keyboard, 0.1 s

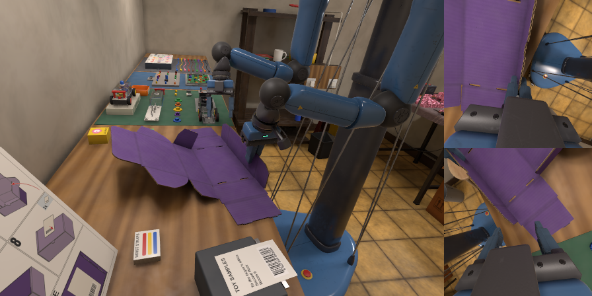R 18 351 897, 3 92 -39, -98 10 15, 70. L 117 392 664, -11 97 24, 93 2 36, 7. Base. Camera 441, 3 48 88, 100 -7 0

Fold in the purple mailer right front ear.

R> d6 f3 w4 i1 q3 j2 L> x7
